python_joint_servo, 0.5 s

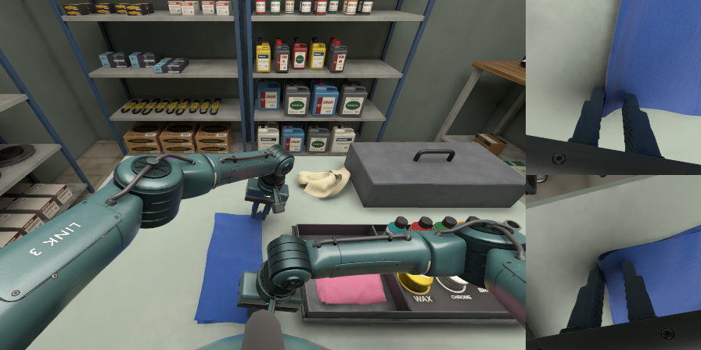R joints 59 25 -92 119 57 -77 95, 293 10 24, 1 24 -97, 0 97 24, 20. L joints 80 -9 -109 39 88 -81 50, 554 12 23, 2 24 -97, 2 97 24, 20. Torso joints 428. Base. Head 0 40. Camera 114 0 546, 77 0 -64, 0 -100 0
right.servo_j([1.033, 0.428, -1.606, 2.072, 0.991, -1.343, 1.657])
right.gripper.move(0.020)
left.servo_j([1.388, -0.157, -1.909, 0.676, 1.528, -1.410, 0.867])
left.gripper.move(0.020)
torso.move(0.428)
base.move(0.000, 0.000, 0.000)
head.move(0.000, 0.697)

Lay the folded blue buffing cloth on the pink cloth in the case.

right.servo_j([1.040, 0.463, -1.598, 2.104, 1.003, -1.348, 1.650])
left.servo_j([1.388, -0.196, -1.900, 0.629, 1.529, -1.425, 0.857])
head.move(0.000, 0.698)
